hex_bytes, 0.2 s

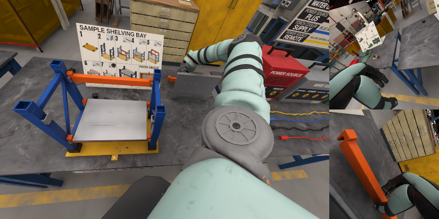R 243 500 652, 34 92 -17, -6 20 98, 12, tips 13 27 104, 18 52 105, 3 52 105. L -520 260 -165, 8 99 9, 73 0 -69, 34, tips 13 -16 104, 18 -62 105, 3 -63 105. Base. Head -49 45. Camera 1277, 13 79 60, 99 -17 0

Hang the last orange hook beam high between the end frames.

7D37DD7818097FE7EFFFF8008008008008008007FF7F37FD80080080080080080095D800800800800800800800800800800800800800800
